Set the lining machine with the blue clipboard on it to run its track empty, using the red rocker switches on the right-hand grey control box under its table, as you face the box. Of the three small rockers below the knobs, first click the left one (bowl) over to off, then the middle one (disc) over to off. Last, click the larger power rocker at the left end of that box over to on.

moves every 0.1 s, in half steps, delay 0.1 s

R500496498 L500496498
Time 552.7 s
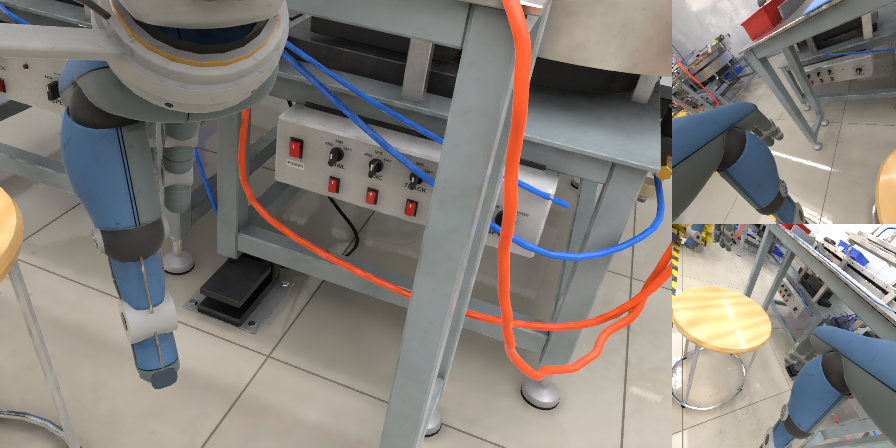C533 R471579349500600500462500592153t526483696i537667699m507668700r478668694e460424368 L330573389500600500538500408154t526517696i537333698m507332700r478331694e292419310

Rt511506502i500505498m500501500
Rt559542501i503524489m500514498r499506498
Rt592589480i506545473m500536493r498519493
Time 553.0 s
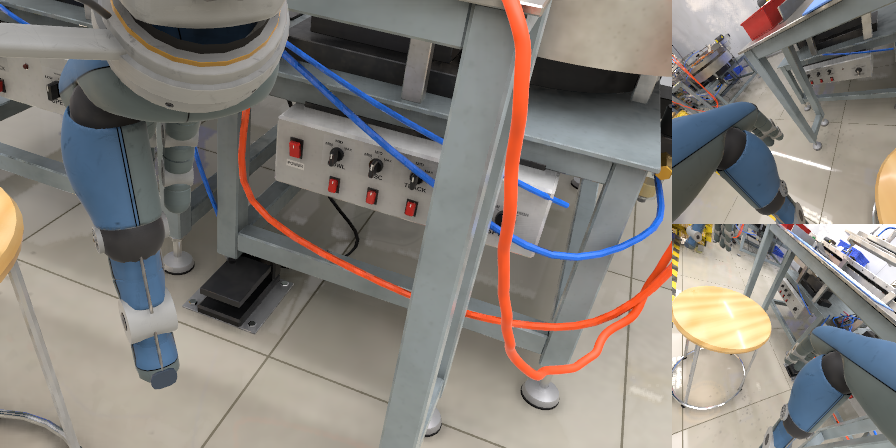C533 R471579349500600500462500592153t533486698i537669698m507669700r478669694e460424368 L330573389500600500538500408154t526517696i537333698m507332700r478331694e292419310

Rt581628447i509554461m501555481r494546477
Rt517637426i507536470m501557468r494546474
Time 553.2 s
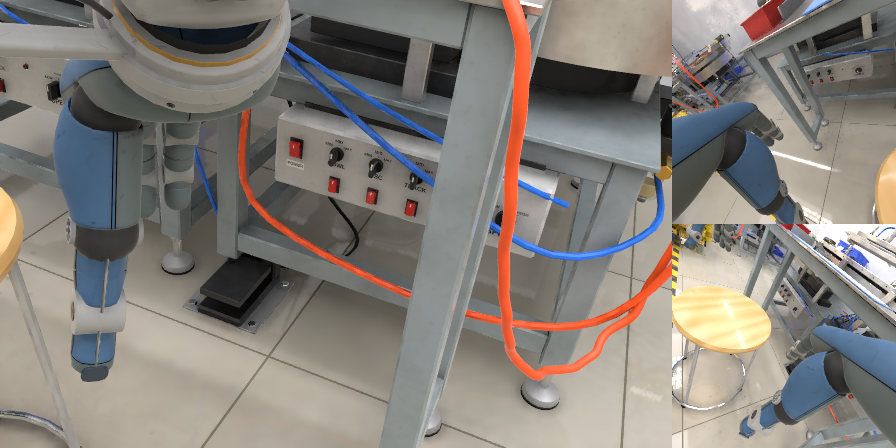C533 R471579349500600500462500593128t606542690i541697684m507694696r476682689e461424368 L330573389500600500538500408154t526517696i537333698m507332700r478331694e292419310

Rt473599441i504519481m501531479r494538473
Rt469546473i501508491m500516485r497514487
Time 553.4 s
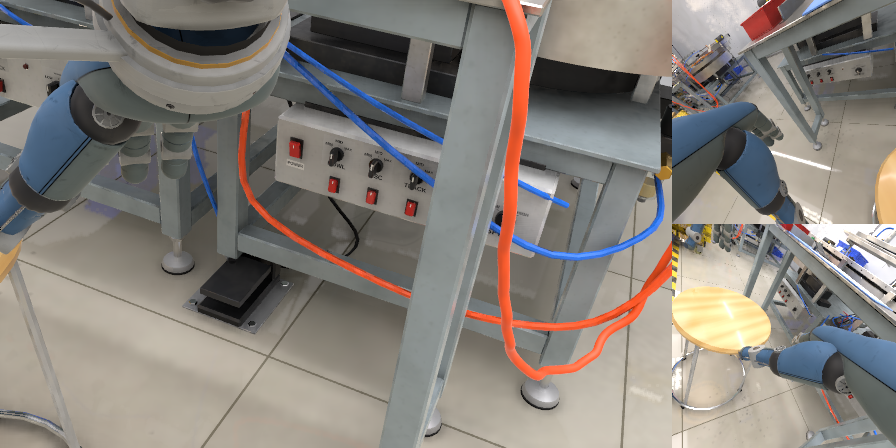C533 R471579349500600500462500593065t624635635i546719666m508733675r472717669e461424368 L330573389500600500538500408154t526517696i537333698m507332700r478331694e292419310

Rt484511496i501506494
Rt494493511i503493506m500459526r501481515
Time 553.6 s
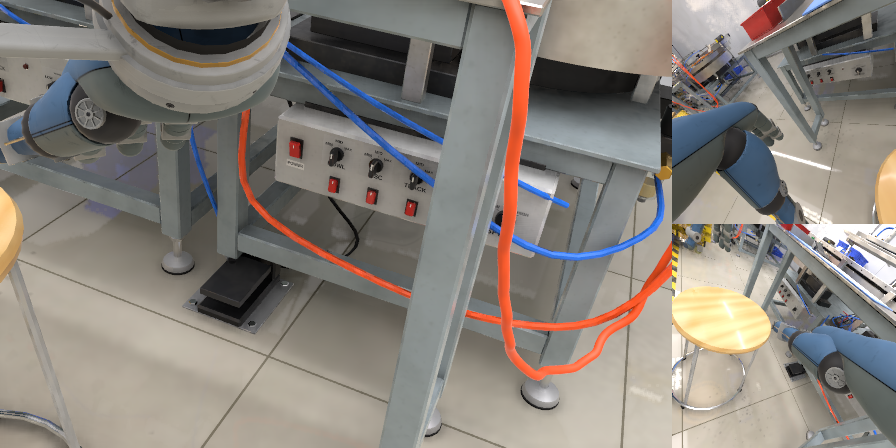C533 R471579349500600500462500593043t600661621i546721664m508739668r470726661e461424368 L330573389500600500538500408154t526517696i537333698m507332700r478331694e292419310

Rt487482521i504479517m501368524r505405531
Rt475472525i504463526m501331461r510345486
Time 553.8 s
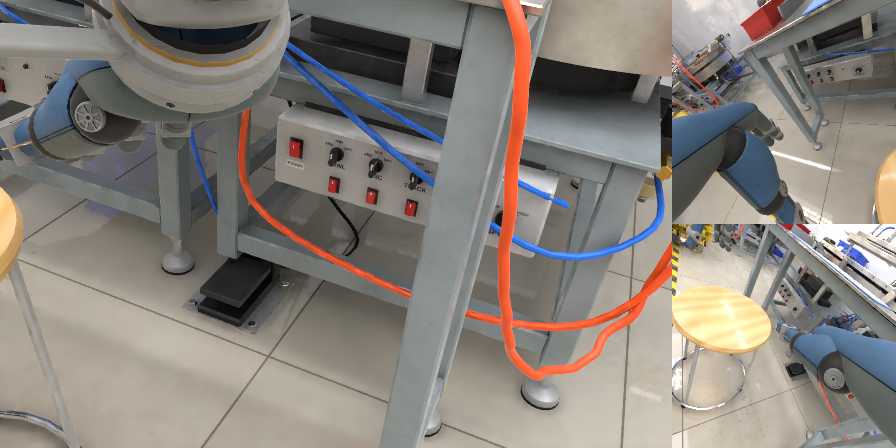C533 R471579349500600500462500592032t595658628i548716669m508715686r471714671e460424368 L330573389500600500538500408154t526517696i537333698m507332700r478331694e292419310

Rt463471519i503472517m501377412r510363421
Rt471482508i502486507m501456416r506432410
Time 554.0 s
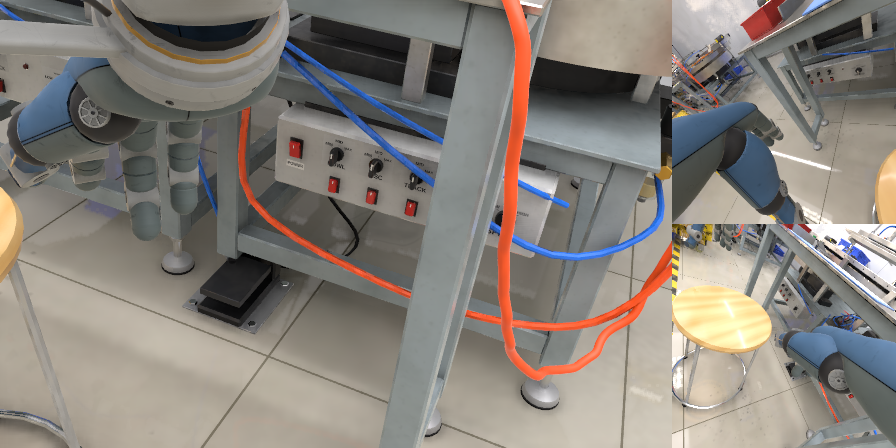C533 R471579349500600499462501592000t578639646i550687689m509580665r479593675e460423368 L330573389500600500538500408154t526517696i537333698m507332700r478331694e292419310

Rt483493502i501497500
Rt497496502i500499499m500501488
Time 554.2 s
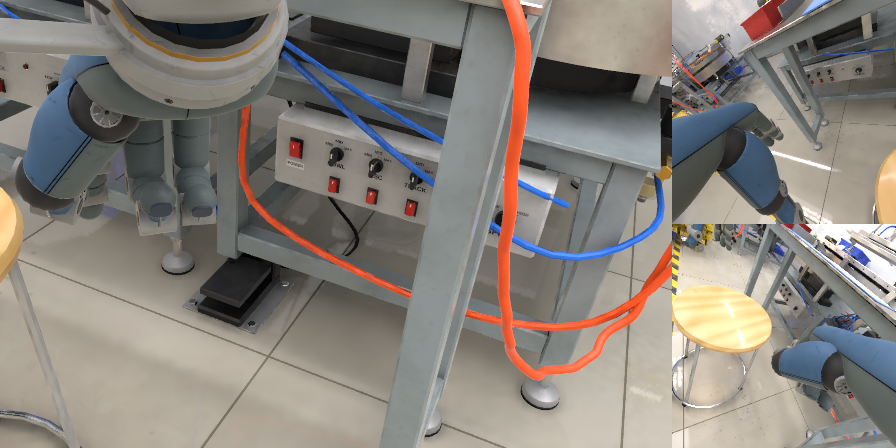C533 R471579349500600499462501592000t557627651i550676695m509564610r482559605e460424368 L330573389500600500538500408154t526517696i537333698m507332700r478331694e292419310

Rt500498500i500501498r500501492
R503500509503500496500i500503497
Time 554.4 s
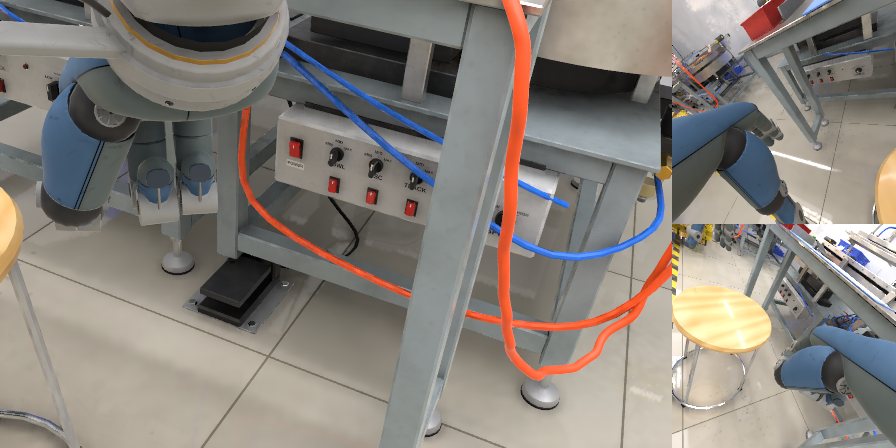C533 R471579349500600500462500592000t556626652i550672697m509564604r482559600e460424368 L330573389500600500538500408154t526517696i537333698m507332700r478331694e292419310

R512506522506498489500t500499499r500501496
R525514545512498480500
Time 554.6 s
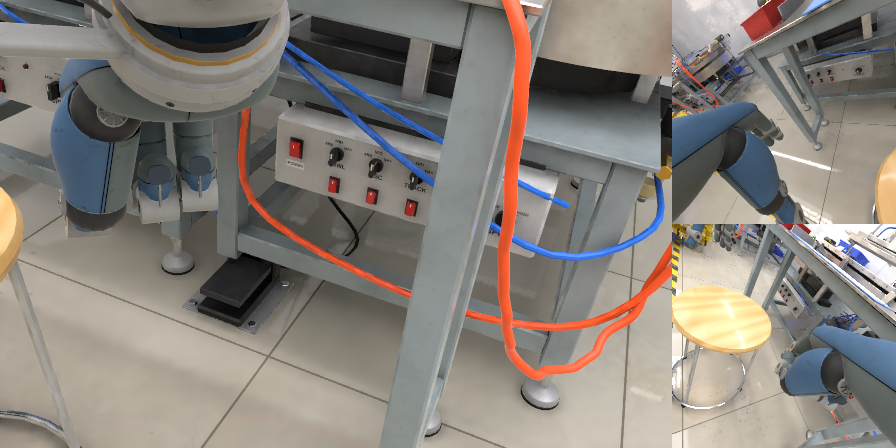C533 R472579350501600500462500592000t556625651i550673696m509564603r482560595e459424368 L330573389500600500538500408154t526517696i537333698m507332700r478331694e292419310

R539524568516496468500
R548530584521494461500
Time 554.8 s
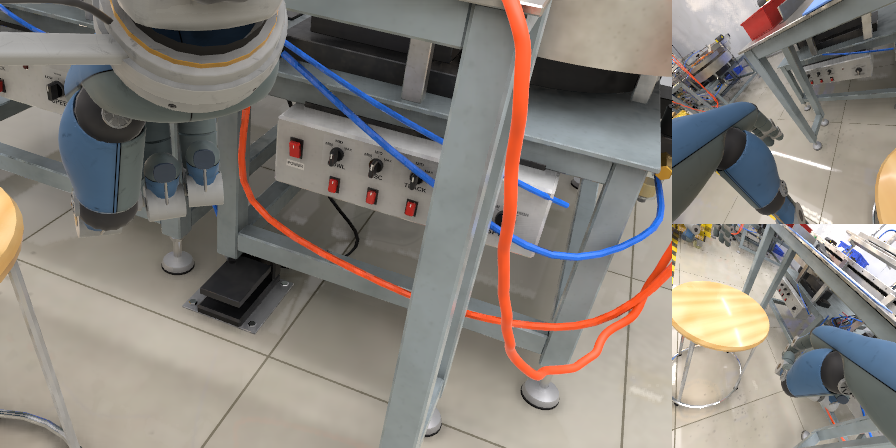C533 R474581353506600503461499592000t556624651i550675694m509564603r482560595e456425368 L330573389500600500538500408154t526517696i537333698m507332700r478331694e292419310

R553534594522494457500
R554534597524494455500
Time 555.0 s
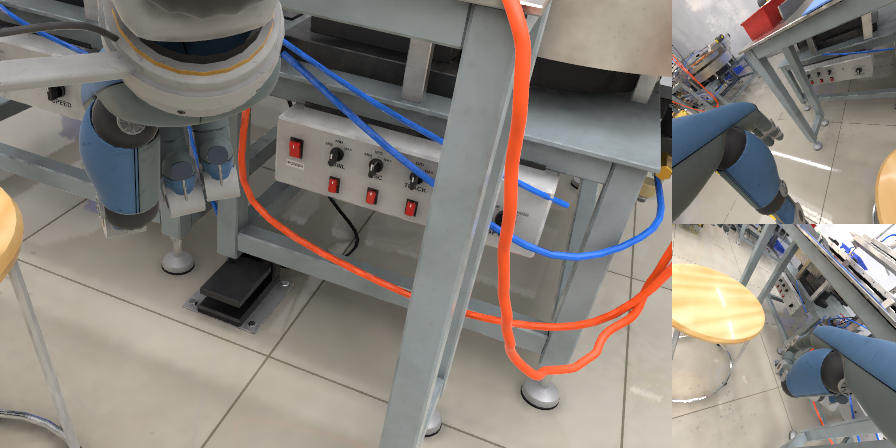C533 R478583361516598508460499592000t556624651i550676693m509564603r482560595e451428369 L330573389500600500538500408154t526517696i537333698m507332700r478331694e292419310

R556536599524494454500
R556536597526494454500
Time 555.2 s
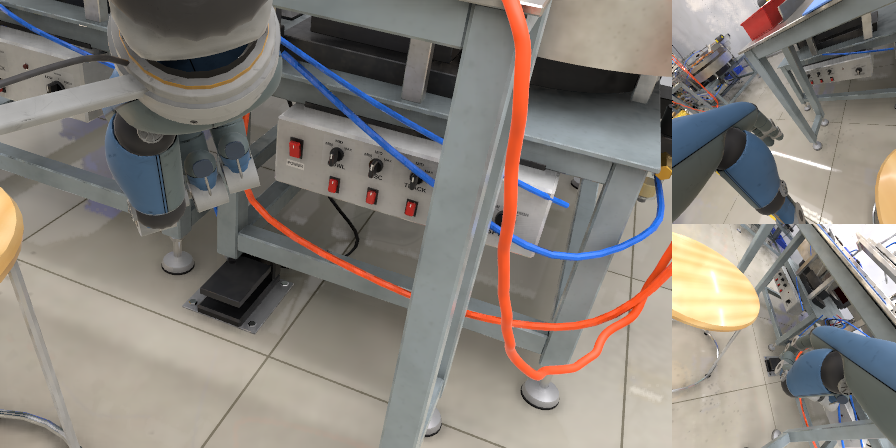C533 R483586369527595514458498591000t556624651i550676693m509564603r482560595e445432369 L330573389500600500538500408154t526517696i537333698m507332700r478331694e292419310

R554536597527494452500
R554536597527494452500
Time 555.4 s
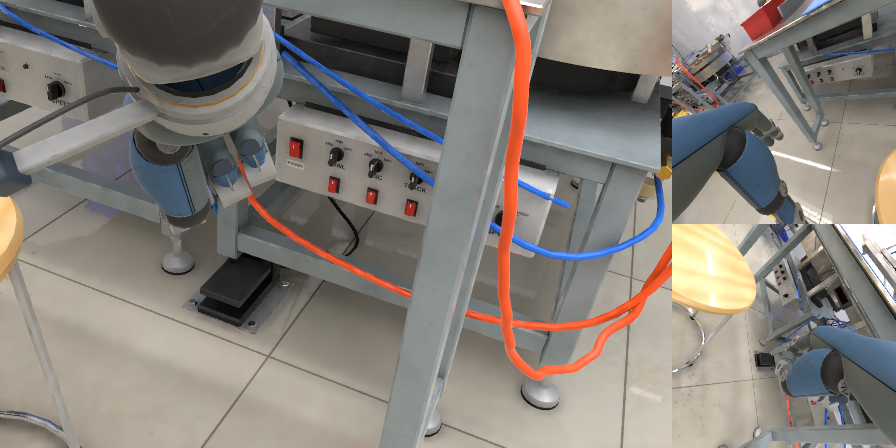C533 R489589377538590520457498590000t556624651i550676693m509564603r482560595e440438369 L330573389500600500538500408154t526517696i537333698m507332700r478331694e293419310

R554536597525494452500
R552538596524492454500
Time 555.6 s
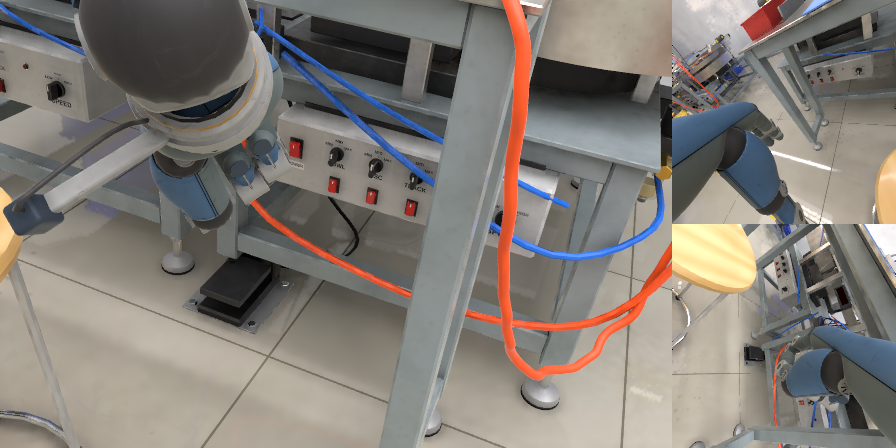C533 R494592385548583527455497589000t556624651i550676693m509564603r482560595e435445368 L330573389500600500538500408154t526517696i537333698m507332700r478331694e292419310

R552540596524492454500
R552540596526492454500
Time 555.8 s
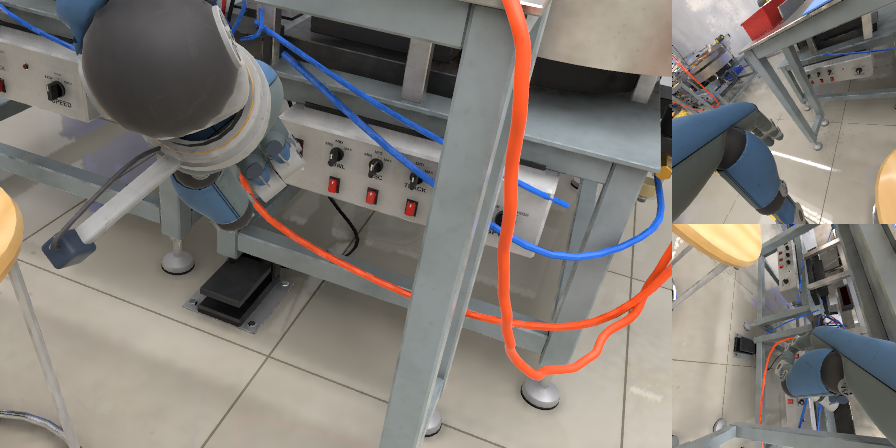C533 R498595393557575532453498588000t556624651i550676693m509564603r482560595e431452367 L330573389500600500538500408154t526517696i537333698m507332700r478331694e292419310

R552540596526494454500
R553542594526494454500
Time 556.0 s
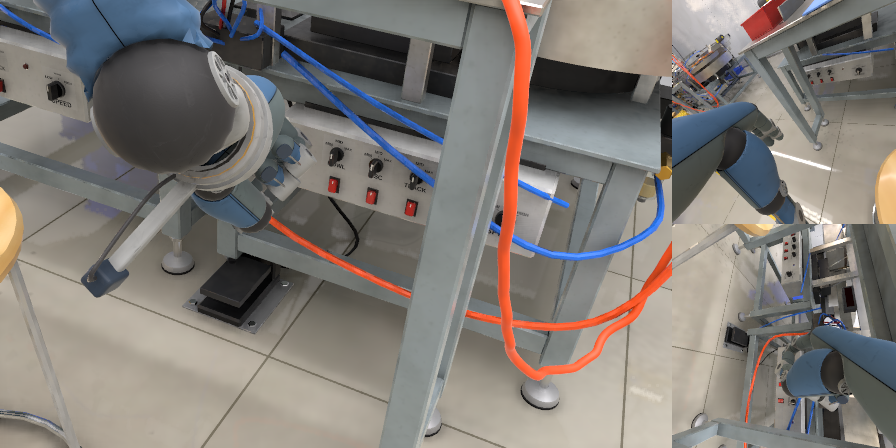C533 R503598401565566538452498587000t556624651i550676693m509564603r482560595e429461365 L330573389500600500538500408154t526517696i537333698m507332700r478331694e292419310

R553542594524492454500
R550540588524492455500
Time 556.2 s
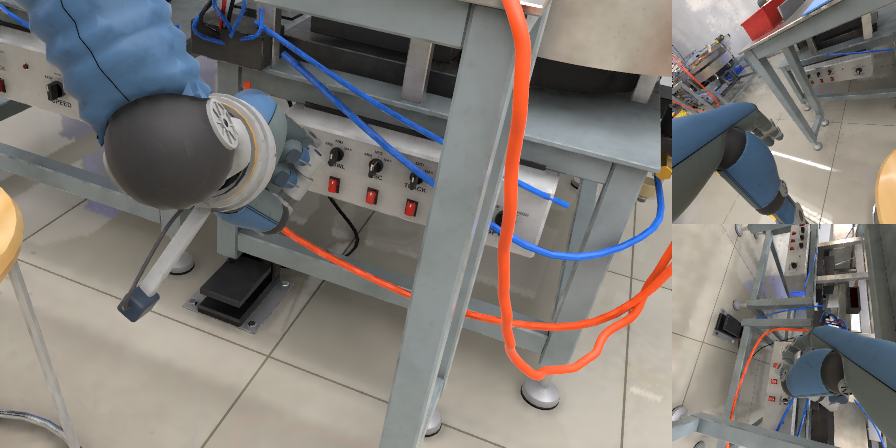C533 R508601409572555542451498587000t556624651i550676693m509564603r482560595e428470363 L330573389500600500538500408154t526517696i537333698m507332700r478331694e292419310

R545536579521492461500
R535528565518494469500
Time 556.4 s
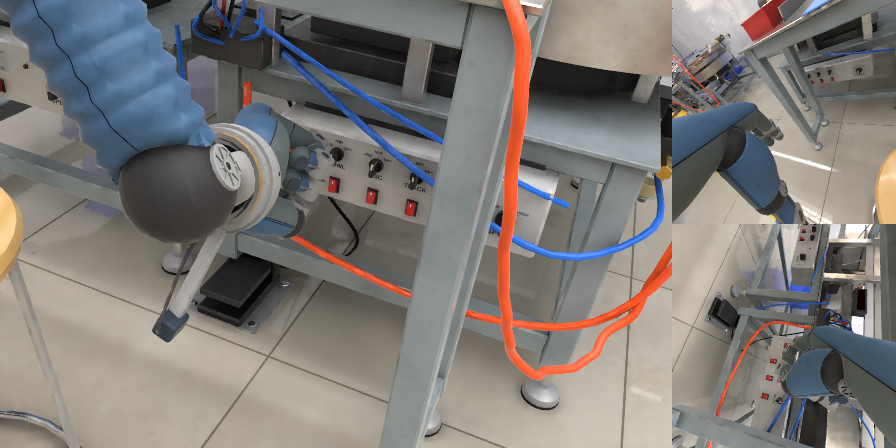C533 R513604417578543546449499586000t556624651i550676693m509564603r482560595e429479360 L330573389500600500538500408154t526517696i537333699m507332700r478331694e292419310

R528520552514494476500 L498498498
R518512534509494483500
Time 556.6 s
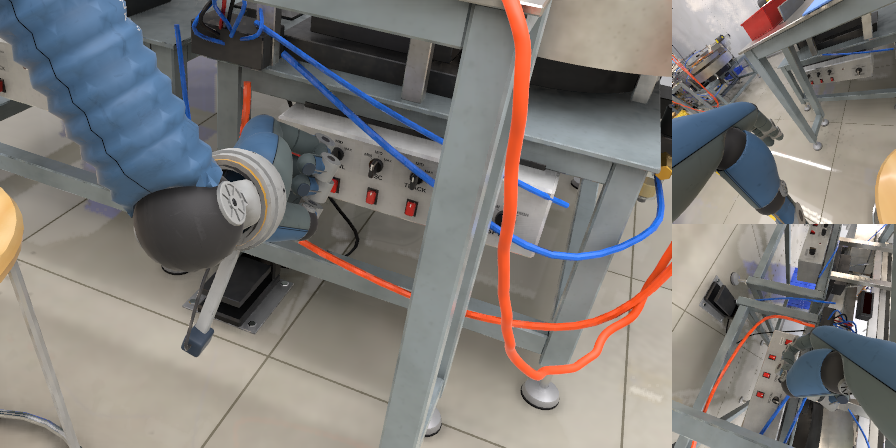C533 R516606422581534549448500586000t556624651i550676693m509564603r482560595e430486357 L330573389500600500538500408154t526517696i537333698m507332700r478331694e292419310

R511504518
R505500507503496496500
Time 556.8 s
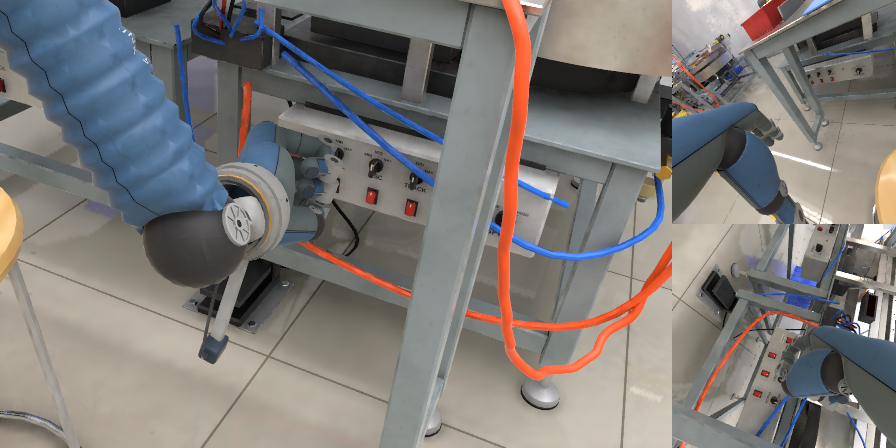C533 R517607425582529550448500585000t556624651i550676693m509564603r482560595e431489356 L330573389500600500538500408154t526517696i537333698m507332700r478331694e292419310

hold
hold
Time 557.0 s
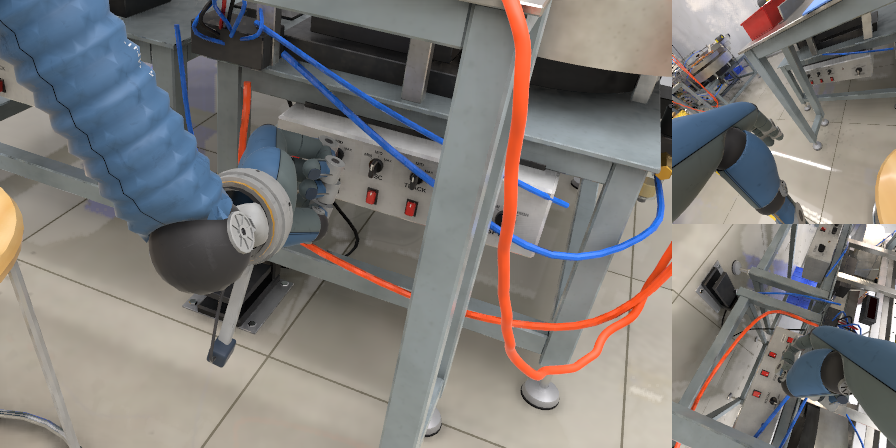C533 R517607426581528551447500585000t556624651i550676693m509564603r482560595e431490356 L330573389500600500538500408154t526517696i537333698m507332700r478331694e292419310

hold
hold
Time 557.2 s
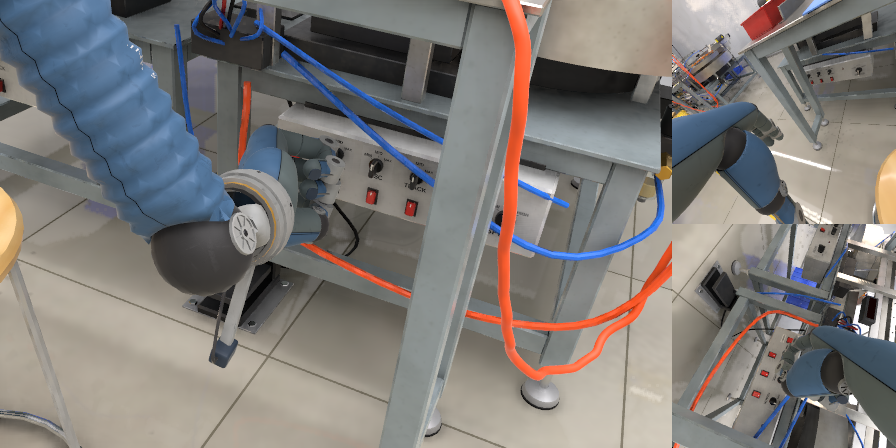C533 R517607426581528551447500585000t556624651i550676693m509564603r482560595e432490356 L330573389500600500538500408154t526517696i537333698m507332700r478331694e292419310

hold
R500492498
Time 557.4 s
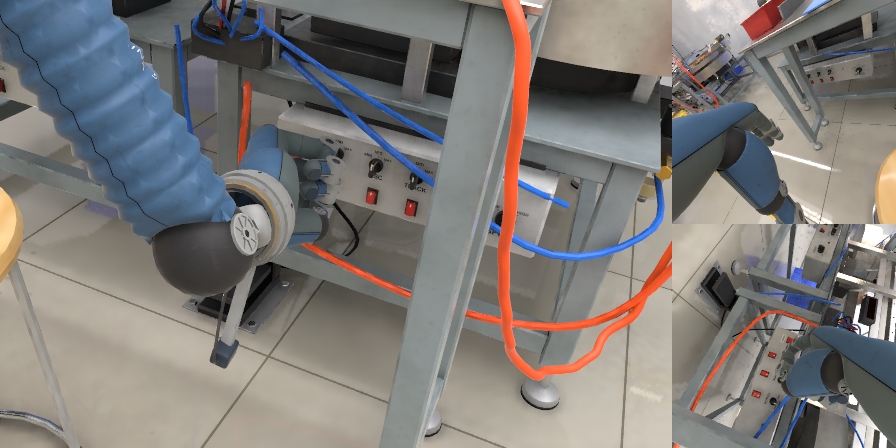C533 R517607426581528552446500584000t556624651i550676693m509564603r482560595e432490356 L330573389500600500538500408154t526517696i537333698m507332700r478331694e292419310

hold
hold
hold
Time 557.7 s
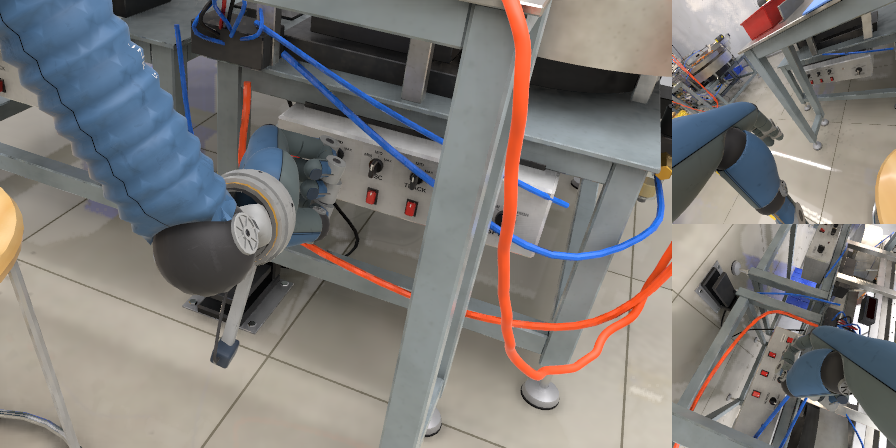C533 R518607426581528552446500584000t556624651i550676693m509564603r482560595e432490356 L330573389500600500538500408154t526517696i537333698m507332700r478331694e292419310

R500494498
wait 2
R507520505
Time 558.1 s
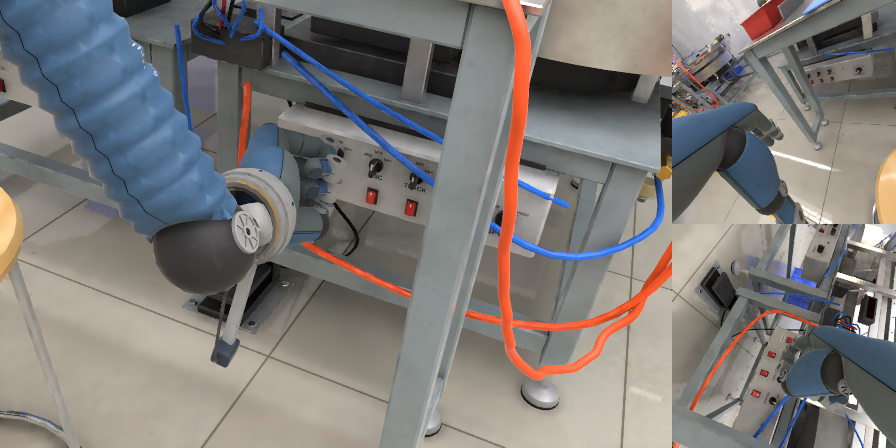C533 R518607426581528552446500584000t556624651i550676693m509564603r482560595e432490356 L330573389500600500538500408154t526517696i537333698m507332700r478331694e292419310

R514544513500500498500
R524566525
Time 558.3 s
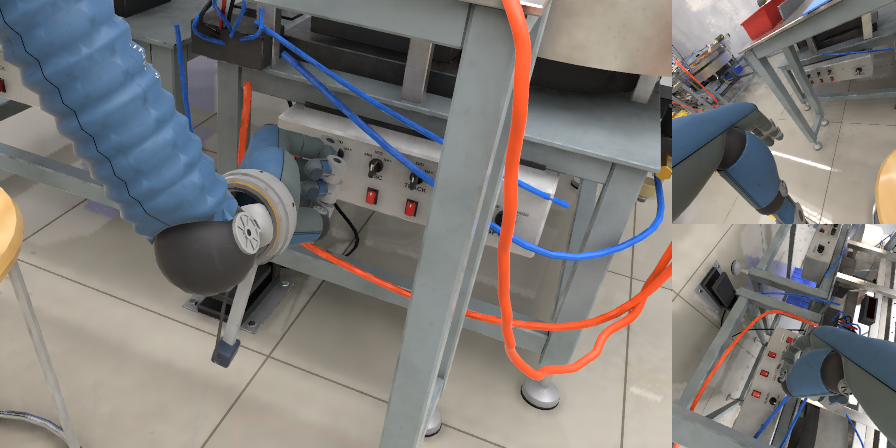C533 R518609426581528551447500585000t556624651i550676693m509564603r482560595e433492355 L330573389500600500538500408154t526517696i537333698m507332700r478331694e292419310

R527568533
R524550537
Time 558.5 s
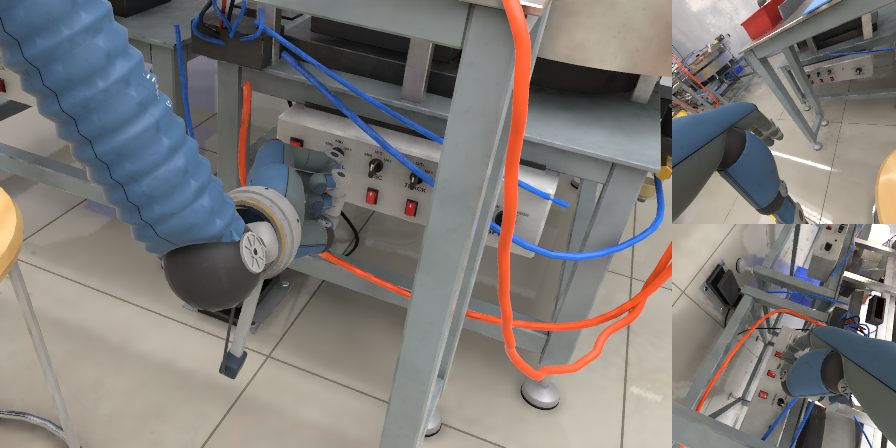C533 R521615429582526551447500585000t556624651i550676693m509564603r482560595e437498352 L330573389500600500538500408154t526517696i537333698m507332700r478331694e292419310

R520528536
R515510531
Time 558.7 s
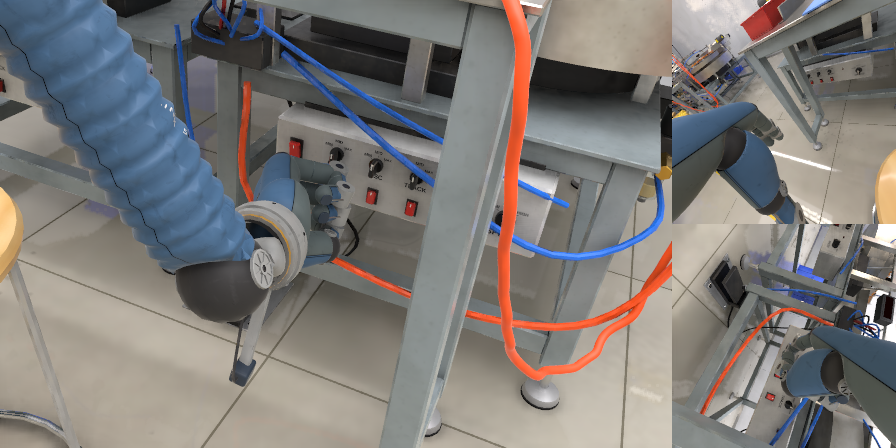C533 R523619432582526551447501585000t556624651i550676693m509564603r482560595e441501351 L330573389500600500538500408154t526517696i537333698m507332700r478331694e292419310

R511500528
R510496524
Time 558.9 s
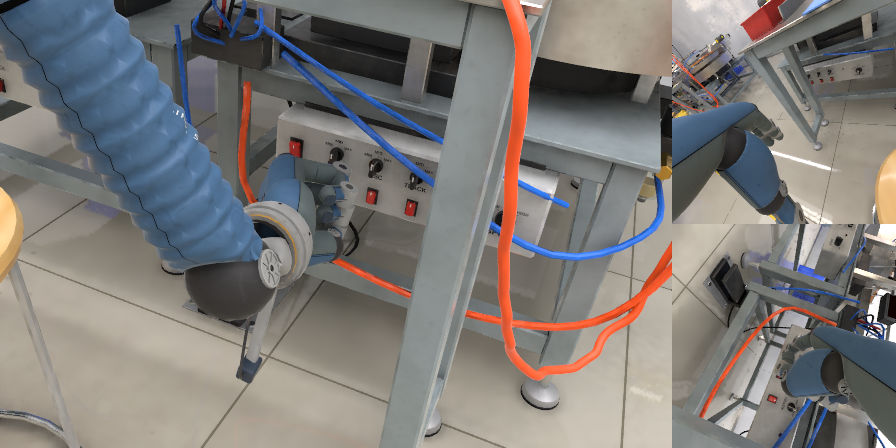C533 R524620434582526551447501585000t556624651i550676693m509564603r482560595e442502350 L330573389500600500538500408154t526517696i537333698m507332700r478331694e292419309

R508494522
R505494515
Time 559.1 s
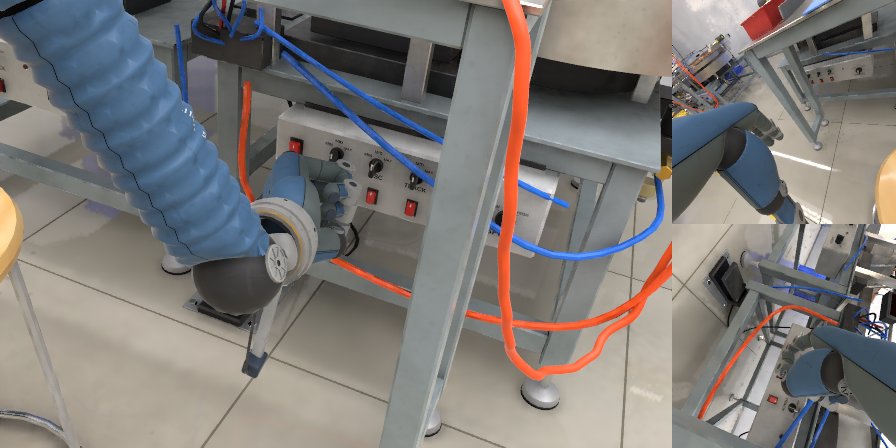C533 R524620436582527551447501585000t556624651i551675694m509564603r482560595e443502350 L330573389500600500538500408154t526517696i537333698m507332700r478331694e292419310

hold
hold
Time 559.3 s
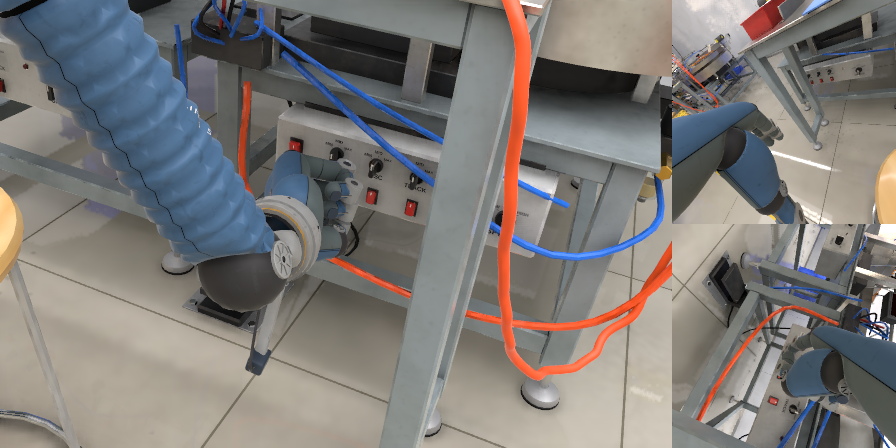C533 R524620436581527552445501584000t556624651i551674694m509564603r482560595e444502350 L330573389500600500538500408154t526517696i537333698m507332700r478331694e292419310

hold
Ri499503499
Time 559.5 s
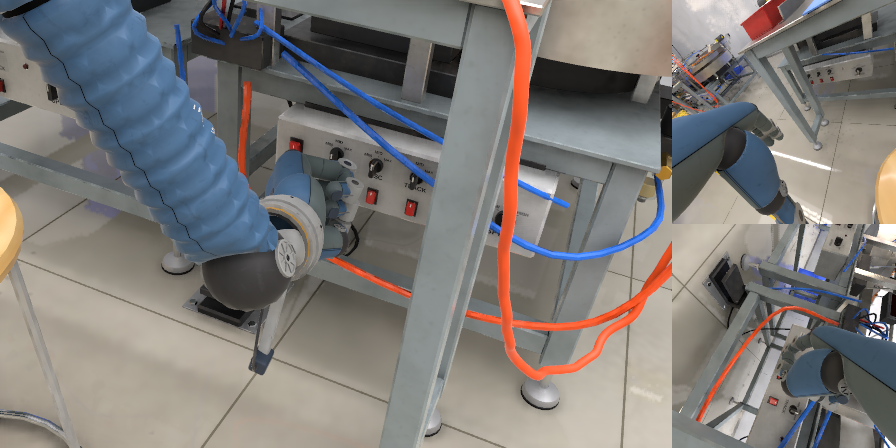C533 R524620436580528553445501583000t556624651i551674694m509564603r482560595e444502350 L330573389500600500538500408154t526517696i537333698m507332700r478331694e292419310

hold
R502494502i499504498
R496494489
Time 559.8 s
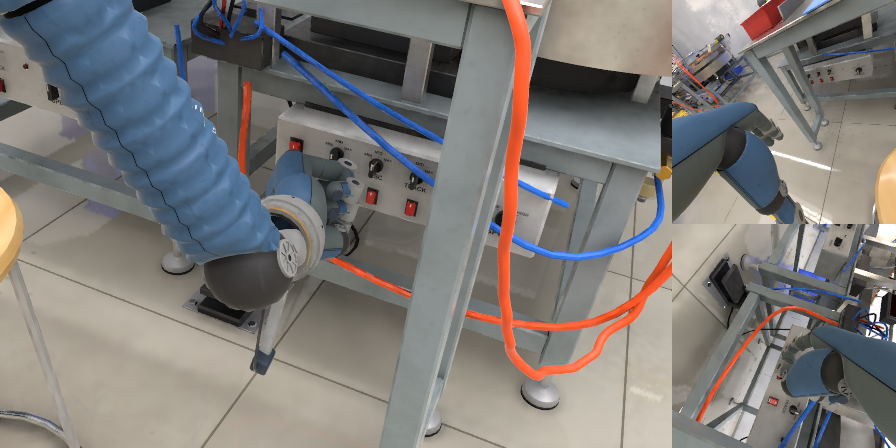C533 R525620437580528553445501583000t556624651i550674694m509564603r482560595e444502350 L330573389500600500538500408154t526517696i537333698m507332700r478331694e292419310

R497492471i499504498
R516492452i499503499
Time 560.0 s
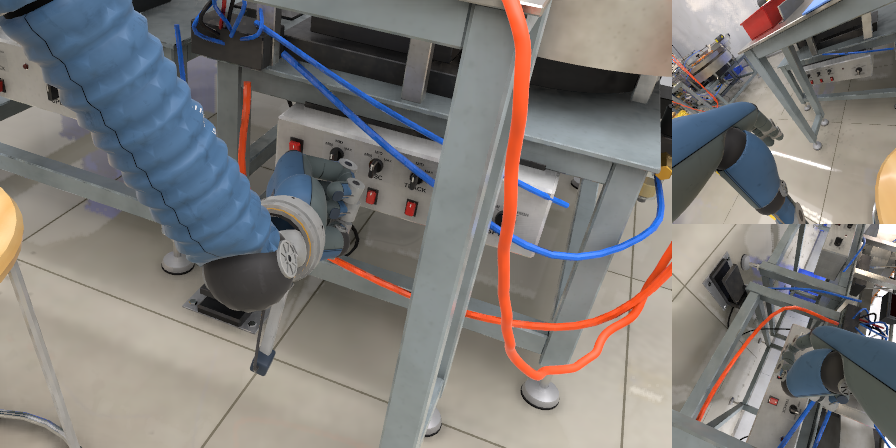C533 R524620436581528553445501584000t556624651i550677692m509564603r482560595e444502350 L330573389500600500538500408154t526517696i537333698m507332700r478331694e292419310

R544494437i500500501
R569496443i500498501
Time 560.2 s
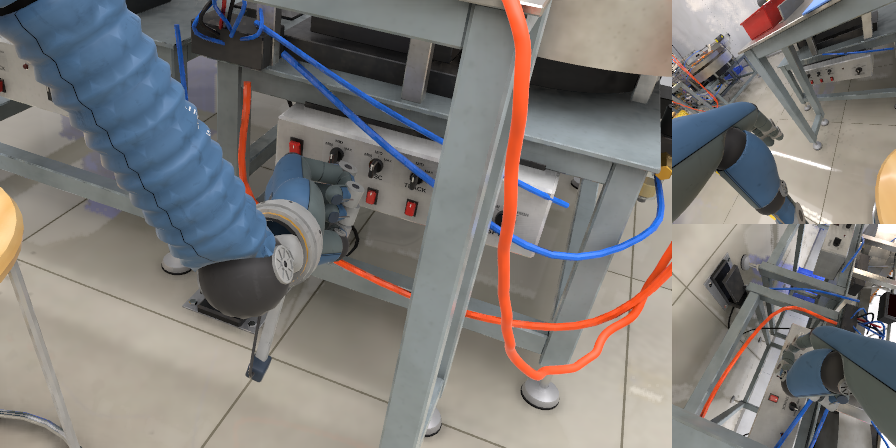C533 R526619431581528552446500584000t556624651i550678692m509564603r482560595e443502350 L330573389500600500538500408154t526517696i537333698m507332700r478331694e292419310

R576496459
R560496484
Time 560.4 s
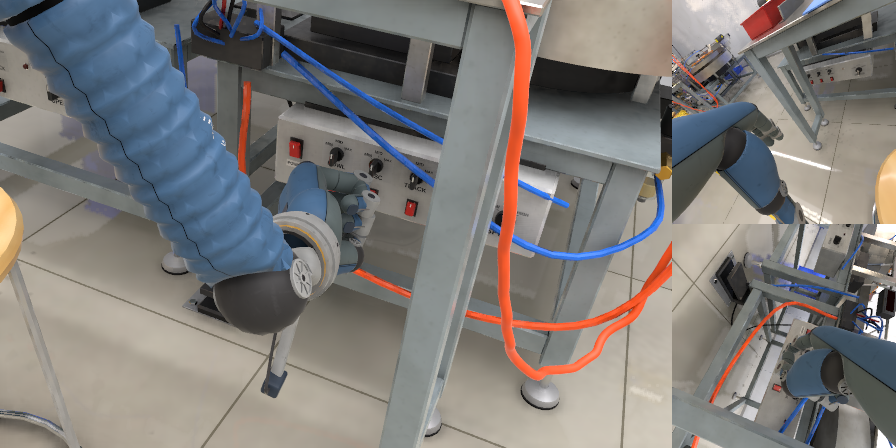C533 R532620427581527552446500584000t556624651i549676693m509564603r482560595e446503350 L330573389500600500538500408154t526517696i537333698m507332700r478331694e292419310

R538494505i501500500
R519496518
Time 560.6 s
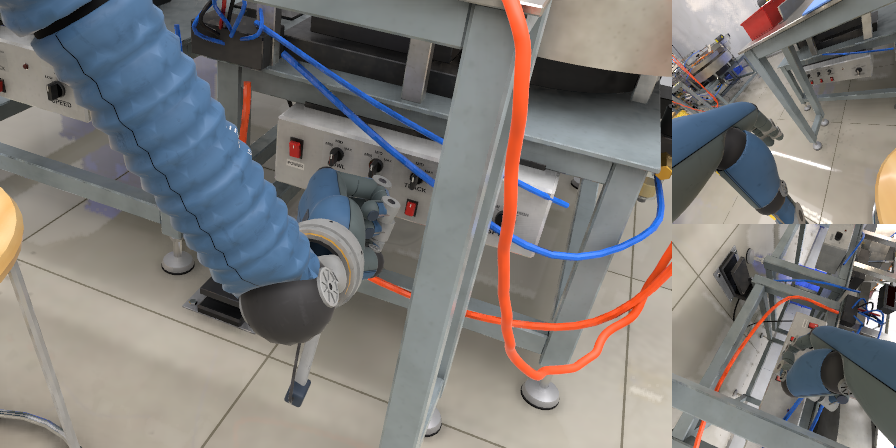C533 R536620427581527552446500584000t556624651i550676693m509564603r482560595e449504349 L330573389500600500538500408154t526517696i537333698m507332700r478331694e292419310

R512494522
R511494520
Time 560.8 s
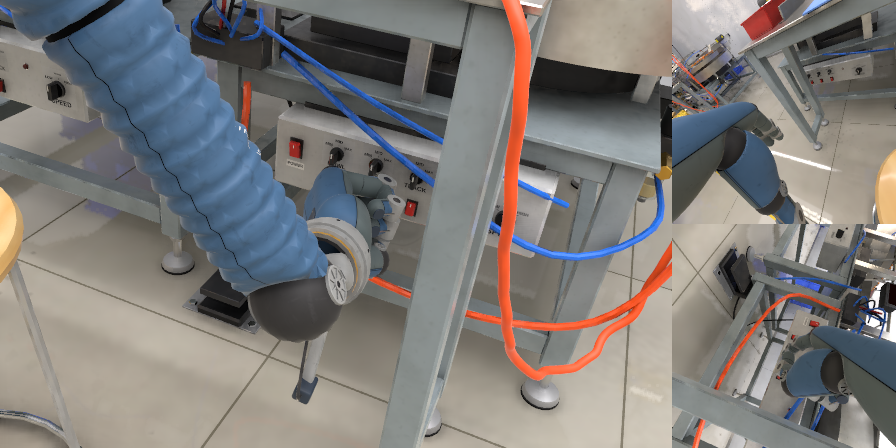C533 R537620429581527552446500584000t556624651i550676693m509564603r482560595e450504349 L330573389500600500538500408154t526517696i537333698m507332700r478331694e292419309

R507494519
R504494513
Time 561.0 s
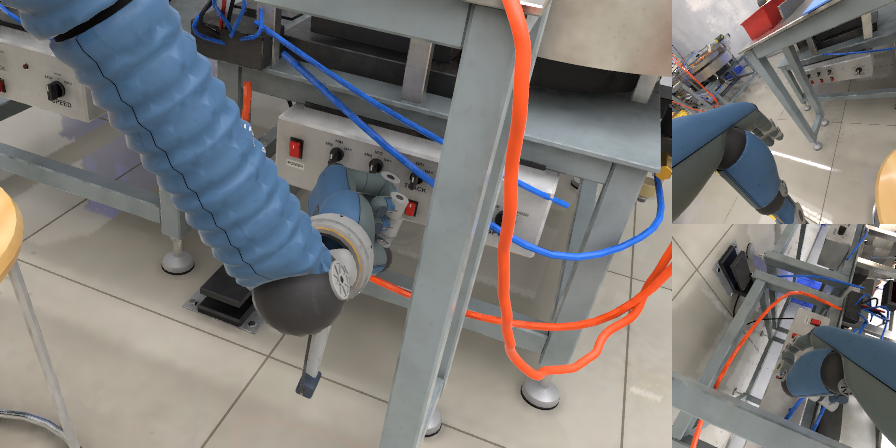C533 R538620430581527552446501584000t556624651i551675693m509564603r482560595e451504349 L330573389500600500538500408154t526517696i537333698m507332700r478331694e292419310

Ri499500500
hold
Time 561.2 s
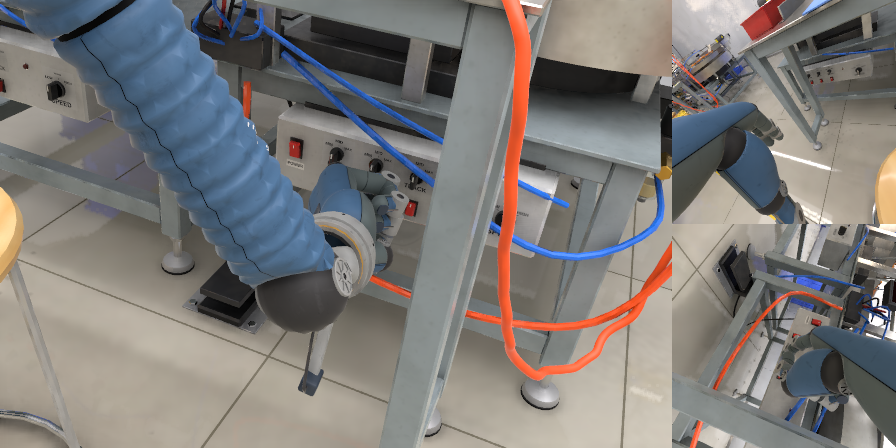C533 R538620431581527552446501584000t556624651i551674694m509564603r482560595e451504349 L330573389500600500538500408154t526517696i537333698m507332700r478331694e292419310

Ri498502499
hold
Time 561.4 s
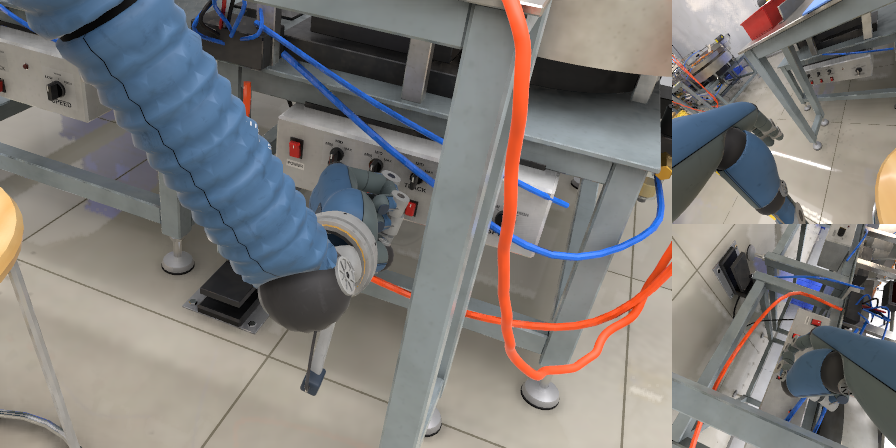C533 R538620431580528553445501584000t556624651i551674694m509564603r482560595e452504349 L330573389500600500538500408154t526517696i537333698m507332700r478331694e292419310

hold
R494492489i498503499
R480490474
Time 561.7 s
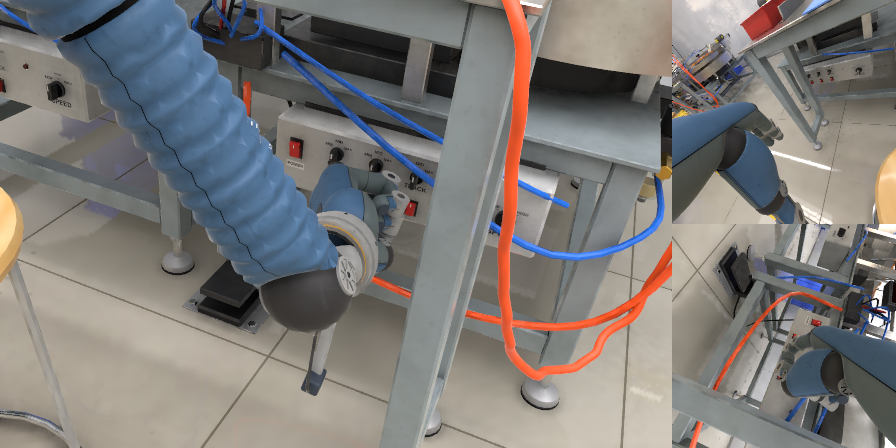C533 R538620431580528552445501584000t556624651i551675693m509564603r482560595e451504349 L330573389500600500538500408154t526517696i537333698m507332700r478331694e292419310

R443478468
R406466471
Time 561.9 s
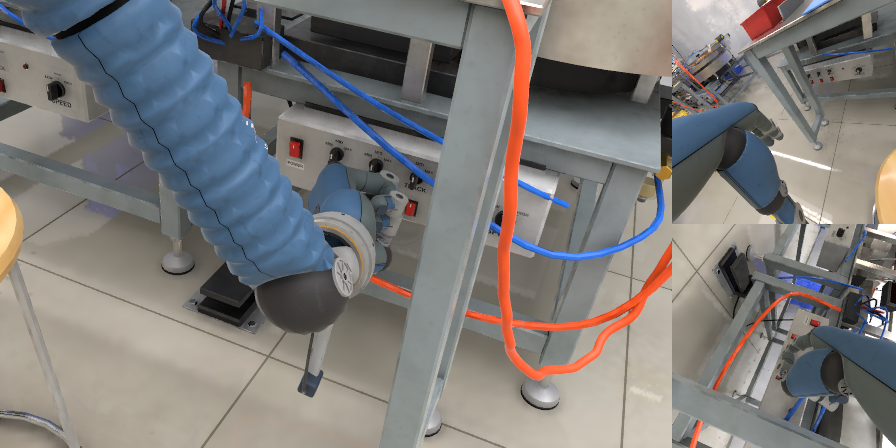C533 R536619428581528552446500584000t556624651i549677693m509564603r482560595e449503350 L330573389500600500538500408154t526517696i537333698m507332700r478331694e292419310

R381446495i501499501
R375434519
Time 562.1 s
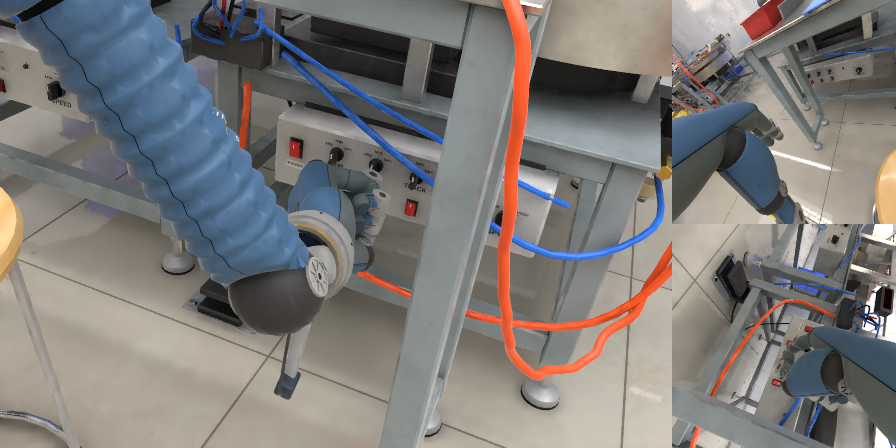C533 R527616427580528553445500584000t556624651i549677693m509564603r482560595e442499352 L330573389500600500538500408154t526517696i537333698m507332700r478331694e292419310

R385428541
R401428556
